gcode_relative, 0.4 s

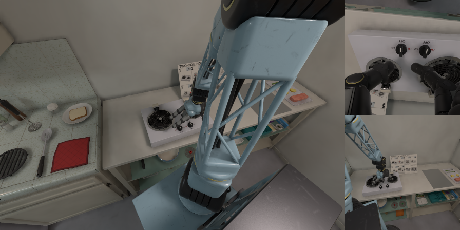R 394 -237 184, 20 -8 -98, 24 97 -3, 33, tips 0 -29 176, 30 125 157, 0 28 178, -30 123 159. Camera 5 161 841, 54 -36 -76, -55 -83 0

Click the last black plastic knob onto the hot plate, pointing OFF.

G91 G1 X-19.8 Y5.2 Z62.4 A-4.1 B-1.5 C-0.1 S67.2
M100 (thumb) 0.0 -13.6 0.1
M100 (middle) 0.0 14.2 0.0
M100 (ring) 0.0 -1.0 0.8
